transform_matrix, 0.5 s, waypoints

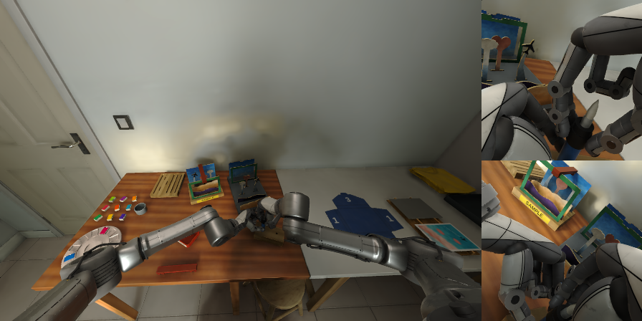R 518 -197 116, 0 1 -100, 95 31 0, 15, tips 16 36 133, 25 67 135, 6 66 135, -11 44 64. L 522 -192 74, -20 -76 -62, -97 26 0, 3, tips 16 -37 133, 17 -65 134, 7 -48 68, -12 -47 60. Base. Camera 141 -19 726, 79 -16 -59, -19 -98 0
right matrix: -0.312 0.950 -0.003 0.518 0.950 0.312 0.007 -0.197 0.008 -0.001 -1.000 0.116; gripper: 0.015; thumb: 0.016 0.036 0.133; index: 0.025 0.067 0.135; middle: 0.006 0.066 0.135; ring: -0.011 0.044 0.064
left matrix: -0.159 -0.966 -0.202 0.522 -0.594 0.258 -0.762 -0.192 0.788 -0.001 -0.615 0.074; gripper: 0.003; thumb: 0.016 -0.037 0.133; index: 0.017 -0.065 0.134; middle: 0.007 -0.048 0.068; ring: -0.012 -0.047 0.060
base: 0.000 0.000 0.000

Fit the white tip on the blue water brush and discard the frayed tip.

right matrix: -0.429 0.903 -0.001 0.519 0.903 0.429 0.005 -0.198 0.005 0.001 -1.000 0.116; gripper: 0.020; thumb: 0.016 0.033 0.134; index: 0.025 0.070 0.135; middle: 0.006 0.069 0.135; ring: -0.011 0.044 0.065
left matrix: -0.159 -0.966 -0.202 0.522 -0.594 0.257 -0.762 -0.192 0.788 -0.001 -0.615 0.073; gripper: 0.000; thumb: 0.017 -0.074 0.114; index: 0.024 -0.028 0.113
